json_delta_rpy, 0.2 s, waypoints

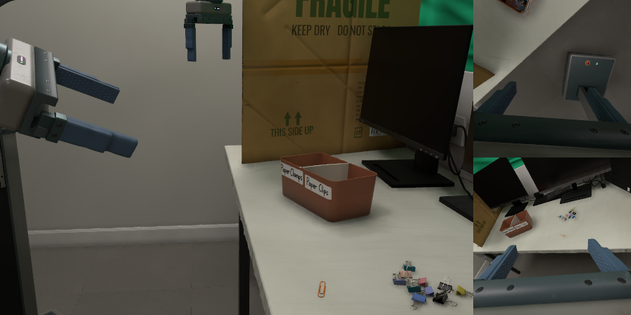R 656 -133 315, 31 86 -41, 83 -45 -33, 110. L 308 395 353, 0 0 -100, 0 -100 0, 110. Camera 1083 -436 405, -62 74 -26, 77 64 0

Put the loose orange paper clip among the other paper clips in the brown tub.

{"right": {"position": {"x": -0.4, "y": -0.2, "z": -0.3}}, "left": {"position": {"x": -0.5, "y": -0.1, "z": 0.3}, "grip": 0.64}}
